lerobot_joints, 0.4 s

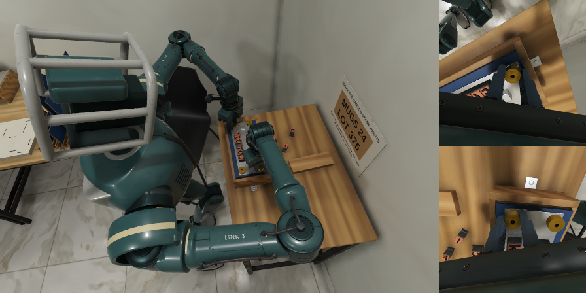R joints 93 14 -100 105 -90 80 167, 373 10 89, 0 0 -100, -97 -23 0, 23. L joints 86 64 -93 133 84 -87 -156, 324 227 90, -1 1 -100, 71 70 0, 23. Torso joints 378. Base. Camera 246 -364 856, 0 55 -84, 97 -22 -14
{"right_j1.pos": 93.1, "right_j2.pos": 14.2, "right_j3.pos": -99.7, "right_j4.pos": 105.1, "right_j5.pos": -89.6, "right_j6.pos": 80.5, "right_j7.pos": 167.3, "right_grip.pos": 21, "left_j1.pos": 85.6, "left_j2.pos": 64.2, "left_j3.pos": -93.2, "left_j4.pos": 133.3, "left_j5.pos": 84.1, "left_j6.pos": -86.6, "left_j7.pos": -156.2, "left_grip.pos": 21, "t1.pos": 377.8, "forward.pos": 0.0, "left.pos": 0.0, "turn_left.pos": 0.0}

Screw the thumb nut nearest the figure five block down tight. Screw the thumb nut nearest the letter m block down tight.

{"right_j1.pos": 93.1, "right_j2.pos": 14.1, "right_j3.pos": -99.6, "right_j4.pos": 104.9, "right_j5.pos": -89.6, "right_j6.pos": 80.5, "right_j7.pos": 167.3, "right_grip.pos": 32, "left_j1.pos": 85.5, "left_j2.pos": 64.4, "left_j3.pos": -93.1, "left_j4.pos": 133.2, "left_j5.pos": 84.1, "left_j6.pos": -86.6, "left_j7.pos": -156.3, "left_grip.pos": 32, "t1.pos": 377.8, "forward.pos": 0.0, "left.pos": 0.0, "turn_left.pos": 0.0}
